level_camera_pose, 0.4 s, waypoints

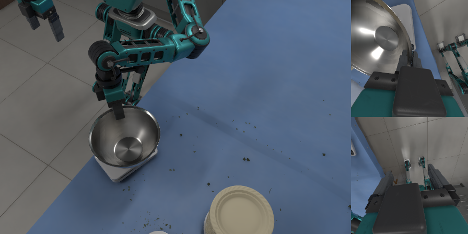R -395 642 772, 0 100 0, -85 0 52, 94. L -164 757 540, 5 99 -13, -33 14 93, 15. Camera 1657, 1 82 57, 100 -1 0
R401660443500600500415500552094 L459689385505599487467514593015

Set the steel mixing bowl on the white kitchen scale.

L450694385505599486468515594000
